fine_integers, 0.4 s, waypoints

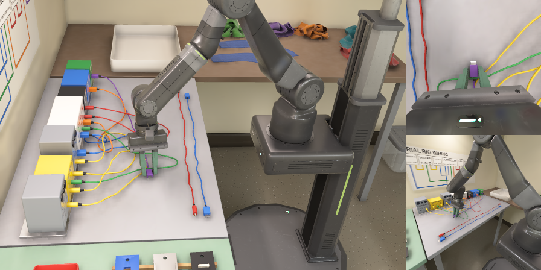R 547 173 815, -5 26 -97, 98 18 0, 23. Base. Camera 564 1259 1689, -13 -82 -56, -99 11 6
54679,17329,81523,-18800,-22434,-2465,2278,0,0,0

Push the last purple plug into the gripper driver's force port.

54826,16969,82219,-18929,-22386,-2449,0,-5,0,-1
